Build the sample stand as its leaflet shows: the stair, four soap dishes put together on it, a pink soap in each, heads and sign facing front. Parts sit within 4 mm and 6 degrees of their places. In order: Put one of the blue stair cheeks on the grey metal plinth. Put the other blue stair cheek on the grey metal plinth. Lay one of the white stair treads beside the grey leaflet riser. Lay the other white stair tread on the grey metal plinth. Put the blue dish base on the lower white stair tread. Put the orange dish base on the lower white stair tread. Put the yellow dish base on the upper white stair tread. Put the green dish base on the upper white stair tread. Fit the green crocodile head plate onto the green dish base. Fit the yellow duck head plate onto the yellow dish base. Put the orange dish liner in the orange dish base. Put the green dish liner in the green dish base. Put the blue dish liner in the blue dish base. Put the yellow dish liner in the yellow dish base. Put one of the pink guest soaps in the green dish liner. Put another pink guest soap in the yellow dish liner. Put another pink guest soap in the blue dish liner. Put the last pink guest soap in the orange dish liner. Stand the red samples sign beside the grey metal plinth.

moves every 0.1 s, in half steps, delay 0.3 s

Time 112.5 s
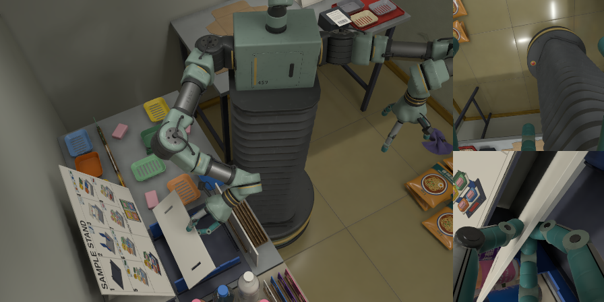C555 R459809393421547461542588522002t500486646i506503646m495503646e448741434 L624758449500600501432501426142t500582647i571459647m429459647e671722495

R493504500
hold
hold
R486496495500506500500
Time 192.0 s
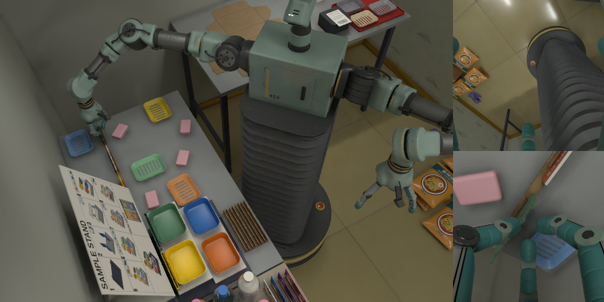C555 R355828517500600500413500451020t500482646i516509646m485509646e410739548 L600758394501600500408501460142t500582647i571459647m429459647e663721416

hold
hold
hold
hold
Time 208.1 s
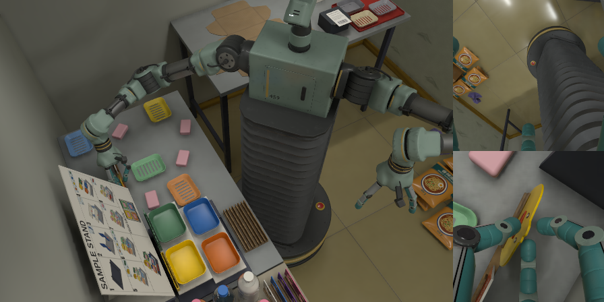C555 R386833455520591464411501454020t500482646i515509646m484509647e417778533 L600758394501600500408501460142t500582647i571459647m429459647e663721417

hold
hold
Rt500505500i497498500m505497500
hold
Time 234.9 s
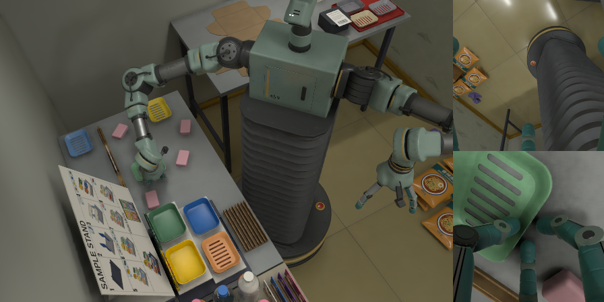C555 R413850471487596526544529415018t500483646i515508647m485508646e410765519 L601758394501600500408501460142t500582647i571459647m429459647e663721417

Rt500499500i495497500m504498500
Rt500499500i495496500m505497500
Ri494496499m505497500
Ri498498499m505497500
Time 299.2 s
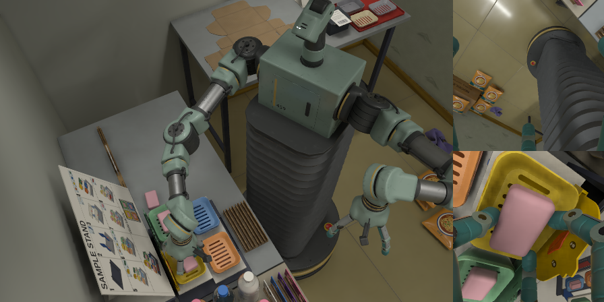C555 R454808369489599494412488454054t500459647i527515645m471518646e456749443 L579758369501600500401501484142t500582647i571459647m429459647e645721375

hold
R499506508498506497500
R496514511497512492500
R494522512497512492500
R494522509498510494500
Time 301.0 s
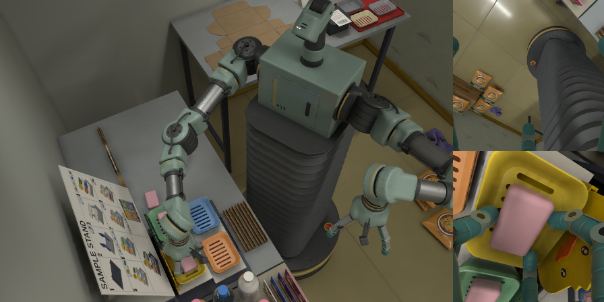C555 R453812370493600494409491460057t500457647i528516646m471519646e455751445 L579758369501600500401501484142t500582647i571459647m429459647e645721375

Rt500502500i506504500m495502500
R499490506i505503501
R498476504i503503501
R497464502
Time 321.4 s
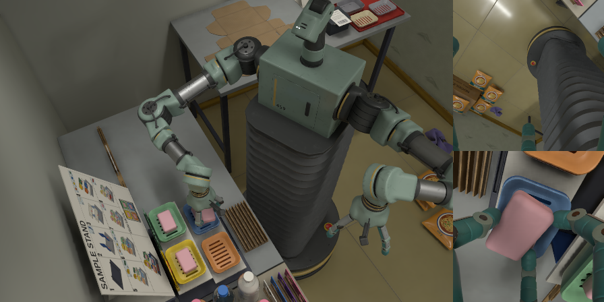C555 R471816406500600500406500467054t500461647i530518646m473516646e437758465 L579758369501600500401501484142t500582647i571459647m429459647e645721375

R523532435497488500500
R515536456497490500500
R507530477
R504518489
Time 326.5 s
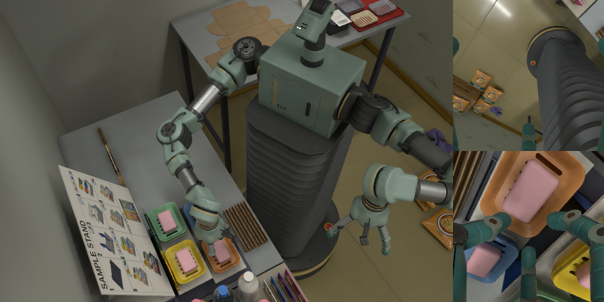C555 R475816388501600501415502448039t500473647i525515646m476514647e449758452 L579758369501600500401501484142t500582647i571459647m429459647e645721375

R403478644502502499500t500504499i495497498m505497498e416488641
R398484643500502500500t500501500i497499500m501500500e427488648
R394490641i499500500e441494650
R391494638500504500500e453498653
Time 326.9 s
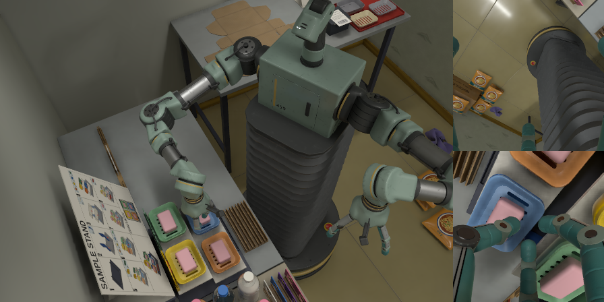C555 R463811408501600501414501449022t500482647i517510647m484509647e434756469 L579758369501600500401501484142t500582647i571459647m429459647e645721375

R387498636m499500500
R383502634
R379506629501502502500
R376508624
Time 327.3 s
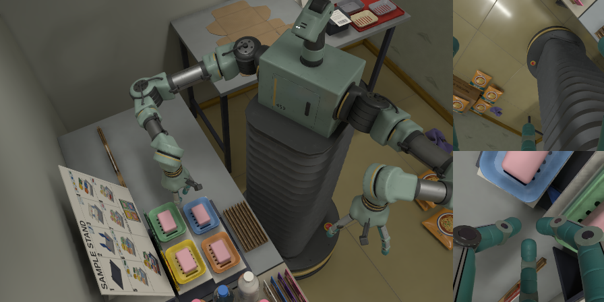C555 R446809430501600500413501450019t500483647i515509646m485509647e423754494 L579758369501600500401501484142t500582647i571459647m429459647e645721375

R373512621501502502500
R373514617
R370520613500502500500
R368522610
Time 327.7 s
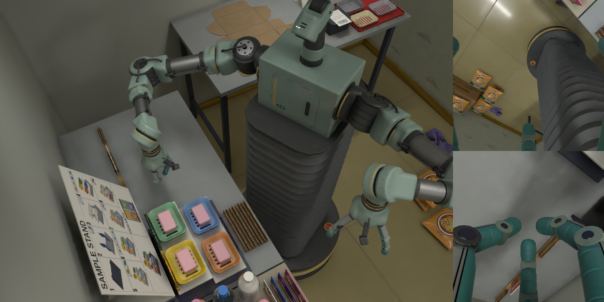C555 R426811451501600500413501451019t500482647i515509646m485509647e420753518 L579758369501600500401501484142t500582647i571459647m429459647e645722375

R364528605500502500500
R363534601500502503500
R366540591500502503500
R376546581500502503500
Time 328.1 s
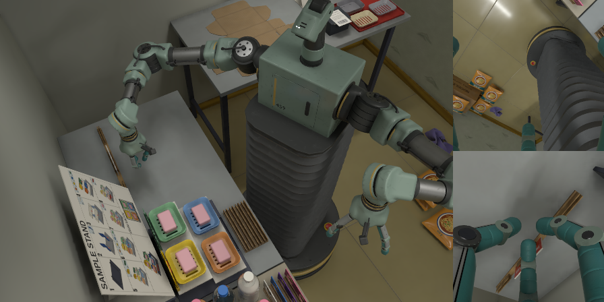C555 R404814468501600500412501452019t500482647i515509646m485509647e422751535 L579758369501600500401501484142t500582647i571459647m429459647e645721375

R391550568
R408554554500502503500
R430556540
R447556530
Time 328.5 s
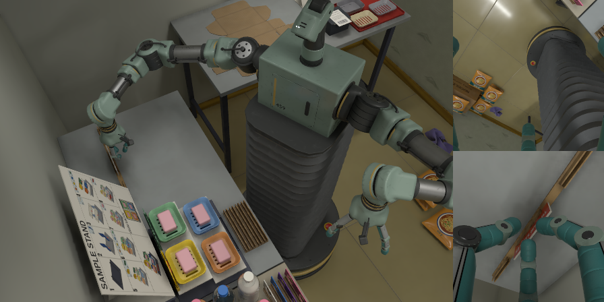C555 R383821483501600500412501453019t500482647i515509646m485509647e423752540 L579758369501600500401501484142t500582647i571459647m429459647e645721375

R466552518
R477542513
R488526507
hold
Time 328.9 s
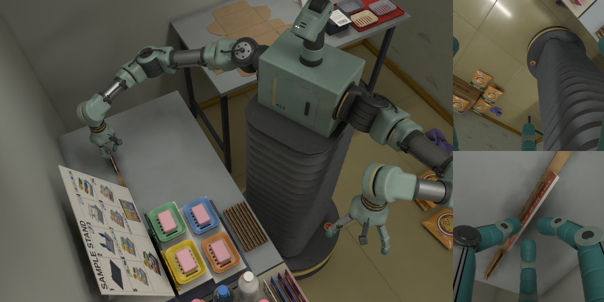C555 R370832490501600500411501454019t500482647i515509646m485509647e423758534 L579758369501600500401501484142t500582647i571459647m429459647e645721375

hold
hold
hold
hold
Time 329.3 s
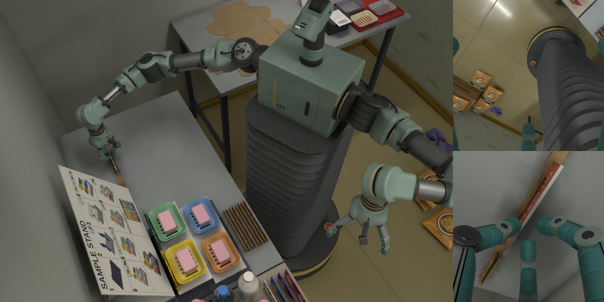C555 R368835491500600500411500454019t500482647i515509646m485509647e423760532 L579758369501600500401501484142t500582647i571459647m429459647e645721375

R503496500
R504496499
R506496498
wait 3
R501512502502502499500
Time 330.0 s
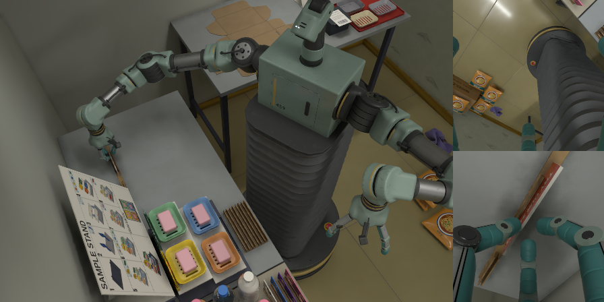C555 R368835490500600500411500454019t500482647i515509646m485509647e423760532 L579758369501600500401501484142t500582647i571459647m429459647e645721375

R501528502500502497500
R501538502
R500538500
R501526502
hold
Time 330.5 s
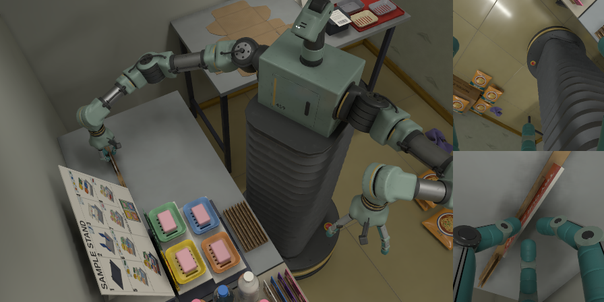C555 R368838490501600500411501454019t500482647i515509646m485509647e423761530 L579758369501600500401501484142t500582647i571459647m429459647e645721375

hold
hold
R503496500
hold
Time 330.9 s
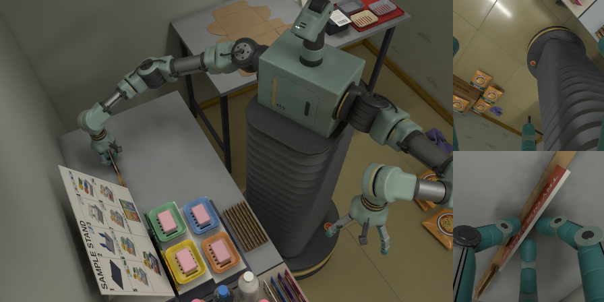C555 R368843490501600500411501455019t500482647i515509646m485509647e423763529 L579758369501600500401501484142t500582647i571459647m429459647e645721375

Rt500505500i496497500m505497500
hold
Rt500506500i496497500m505497500
Rt500506500i495497500m505497500
Rt500506500m505497500
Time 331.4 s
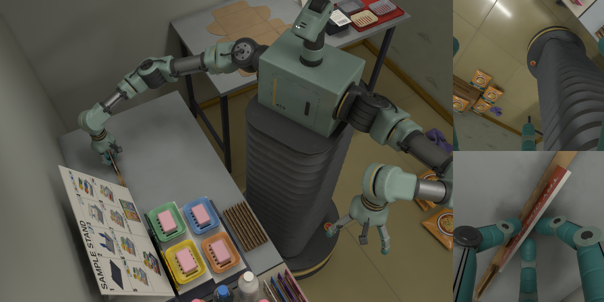C555 R368843490501600500411501455013t500486647i513507647m488507647e423763529 L579758369501600500401501484142t500582647i571459647m429459647e645721375

Rt500500499i499500499m506497499
Rt500503499i498498499m503498499
Rt500512494i488492493m512492492
Rt500521489i478487485m521486483
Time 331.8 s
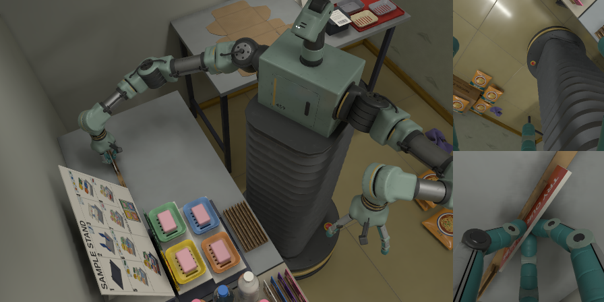C555 R368843490501600500411501455006t500489648i510506647m491506648e423763529 L579758369501600500401501484142t500582647i571459647m429459647e645721375

Rt500525484i473483478m527482476
R503486500i475484479
R503468500t500524484
R509452498i476484480m525483478
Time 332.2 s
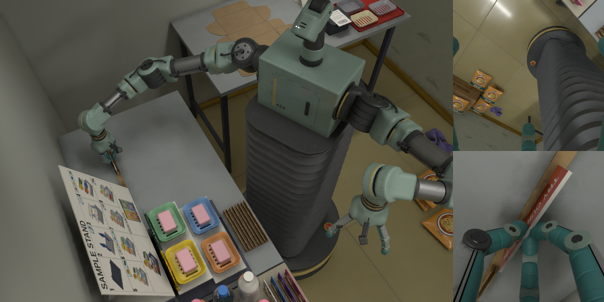C555 R368843490501600500411501455000t500491647i506505645m495505646e423763529 L579758369501600500401501484142t500582647i571459647m429459647e645721375

R522448496
R548446491500500503500i475484479
R581446481
R614444471498500504500
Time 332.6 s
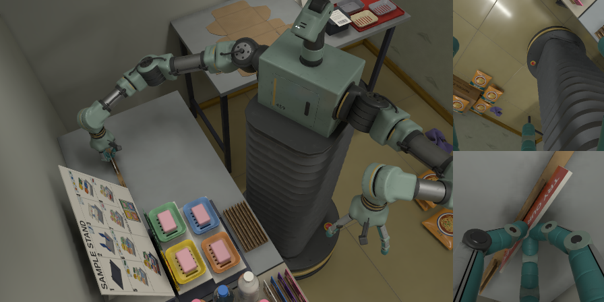C555 R369837490501600500411501455000t500491647i506505645m495505646e423761532 L579758369501600500401501484142t500582647i571459647m429459647e645721375

R637442459496500505500
R653444450496500505500
R657446442496500505500
R657448436496500505500
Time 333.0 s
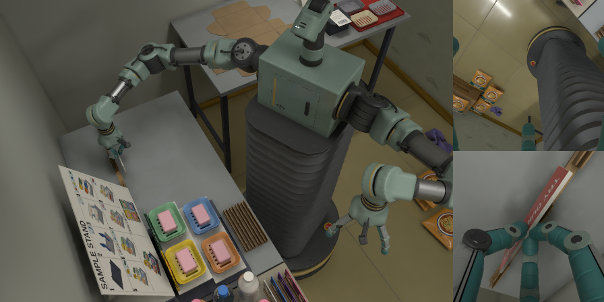C555 R384829486498600499411498455000t500491647i505505645m495505646e424754543 L579758369501600500401501484142t500582647i571459647m429459647e645721375

R654450428496500505500
R653454424495500506500
R650456419495500506500
R647460416495500506500
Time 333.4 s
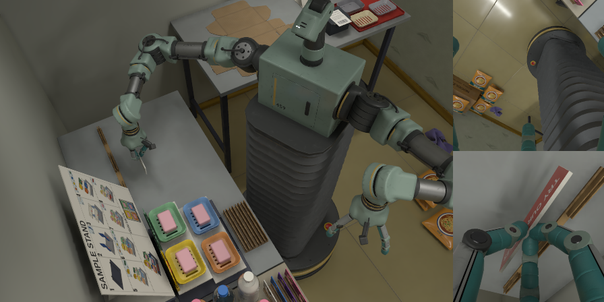C555 R406822477495600498411494455000t500491647i505505645m495505646e425751547 L579758369501600500401501484142t500582647i571459647m429459647e645721375

R646464412496500505500
R644468408496500505500
R640472404498500507500m524482479
R639478399496500508500
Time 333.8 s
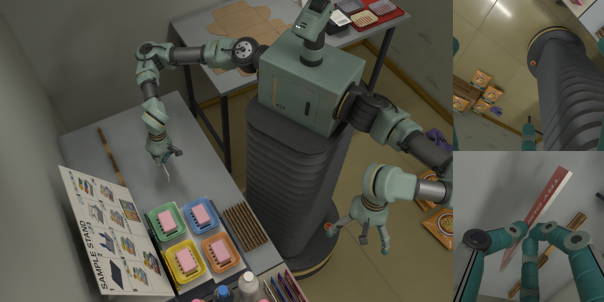C555 R433814462490599495412489455000t500491647i505505645m495505646e422754533 L579758369501600500401501484142t500582647i571459647m429459647e645721375

R636484395496500508500m526483478e517508307
R633494391495500506500e534506306
R628502391495502506500e550508311
R619514392496502505500e564512326
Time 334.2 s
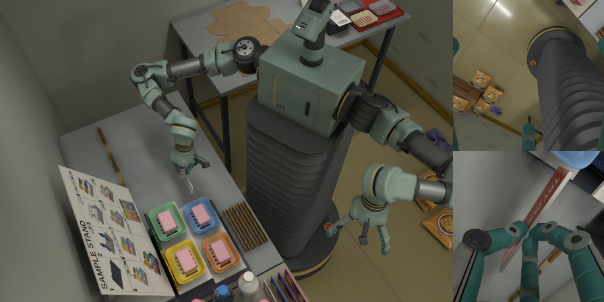C555 R452811448487599494412485454000t500491647i505505645m495505646e421756514 L579758369501600500401501484142t500582647i571459647m429459647e645721375

R608524398496500505500e572518347
R593536407496500505500e576532375
R578546418e575544403
R562558430495500504500e570558430
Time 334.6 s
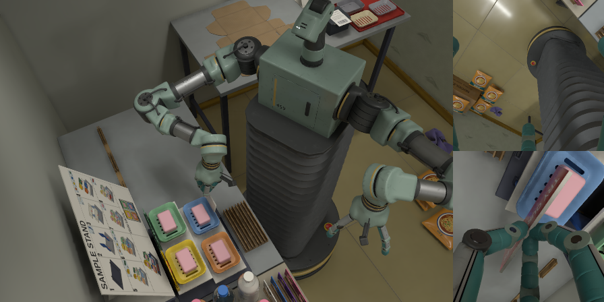C555 R473812430483598492413481455000t500491647i505505645m495505646e427757483 L579758369501600500401501484142t500582647i571459647m429459647e645721375

R551568441e565566450
R539576455495500504500e558574471
R527580467e552576486
R519574478495500504500e542570499
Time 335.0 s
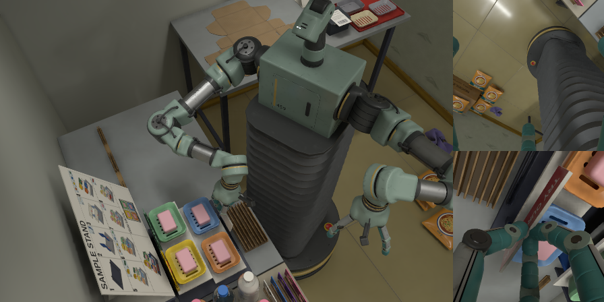C555 R486822415480598491413478456000t500491647i505505645m495505646e442765463 L579758369501600500401501484142t500582647i571459647m429459647e645721375

R510562487e532558506
R505542496e522540506
R502522499e514522505
R501508502e507510502
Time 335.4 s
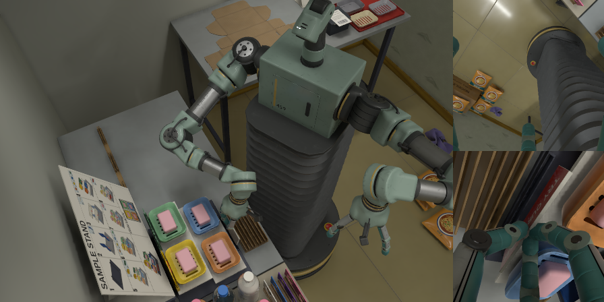C555 R490833410479597489413476456000t500491647i505505645m495505646e448774461 L579758369501600500401501484142t500582647i571459647m429459647e645721375

Re504504499
hold
hold
hold
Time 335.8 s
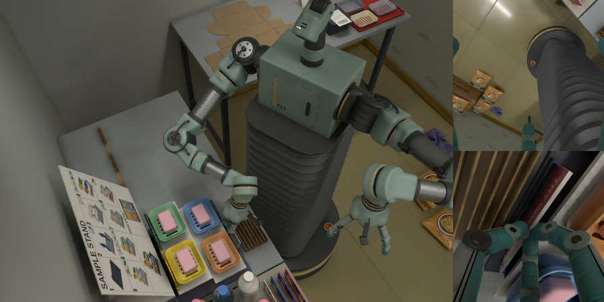C555 R490837409478597489414475456000t500491647i505505645m495505646e450779462 L579758369501600500401501484142t500582647i571459647m429459647e645721375

hold
R498498504
R496498505
R496498505501500502500
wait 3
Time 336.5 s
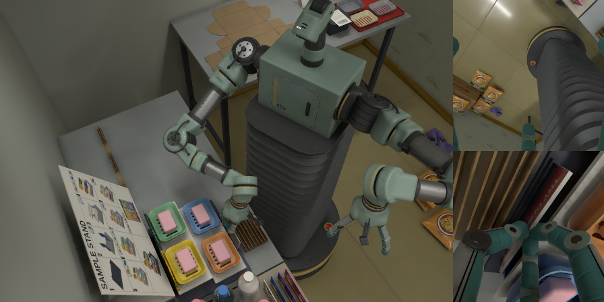C555 R490838409478597488414475456000t500491647i505505645m495505646e450779462 L579758369501600500401501484142t500582647i571459647m429459647e645721375

hold
R501500504498498497500
R501504504
R501510504498498494500
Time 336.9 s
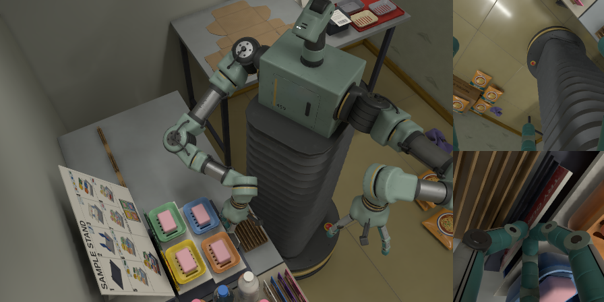C555 R490838410477597489414475456000t500491647i505505645m495505646e450778462 L579758369501600500401501484142t500582647i571459647m429459647e645721375

R501512504
R500512503
R500510503
R500506503
